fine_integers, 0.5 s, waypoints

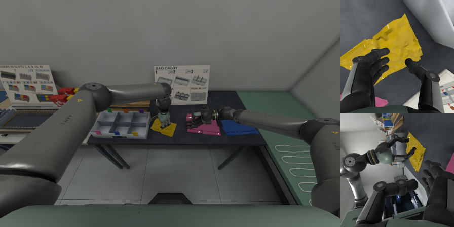R 576 -110 873, 0 98 -21, 0 -21 -98, 20, tips 0 27 111, 23 65 147, 0 65 147, -23 66 147. L 615 55 784, 16 10 -98, 83 53 19, 36, tips 0 27 145, 23 -26 147, 0 -26 147, -23 -27 147. Base. Head 0 49. Camera 134 -2 1431, 66 0 -75, 0 -100 0
57615,-10996,87345,-17803,25,23,2029,0,2721,11089,2303,6538,14666,0,6520,14684,-2303,6554,14678,61454,5533,78362,14667,26663,2533,3568,0,2722,14466,2303,-2596,14661,0,-2616,14732,-2303,-2658,14721,0,0,0,3,8516

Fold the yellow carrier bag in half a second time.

57635,-11007,87322,-17805,28,24,2041,0,2735,11088,2303,6605,14712,0,6621,14715,-2303,6522,14699,60096,4856,78127,18628,23789,2279,3657,0,2735,14461,2303,-2559,14662,0,-2686,14741,-2303,-2779,14741,0,0,1,6,8517
